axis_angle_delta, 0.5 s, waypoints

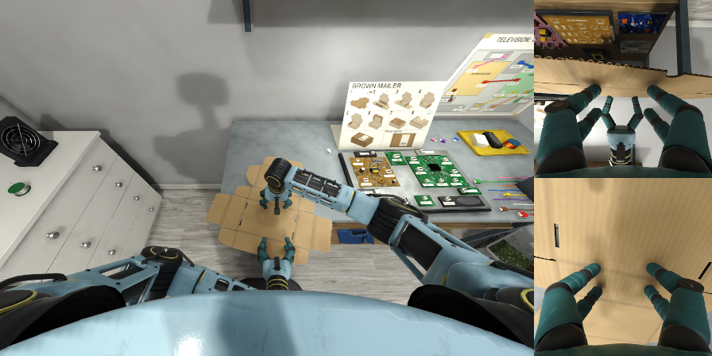R 436 -35 22, 6 0 -100, 1 100 0, 60, tips 18 -37 131, 19 39 131, -19 39 132, -19 -38 131. L 273 -31 22, 86 -2 -50, 1 100 -2, 60, tips 18 39 131, 19 -37 132, -19 -39 131, -19 39 131. Base. Head 0 56. Camera 119 0 668, 56 0 -83, 0 -100 0

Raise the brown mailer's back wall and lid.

right position: 0.1 -0.1 -0.9; rotation: -0.20 0.87 0.46 0.5; gripper: 5.9; thumb: 0.0 0.1 0.1; index: 0.0 0.0 0.0; middle: 0.0 0.0 -0.1; ring: 0.0 0.0 0.0
left position: 1.9 2.6 2.4; rotation: 0.45 0.84 0.30 2.6; gripper: 6.6; thumb: 0.0 0.0 0.0; index: 0.0 -0.6 0.0; middle: 0.0 0.0 0.0; ring: 0.0 0.0 0.0
base: 0.0 0.0 0.0
head: -0.2 -0.1
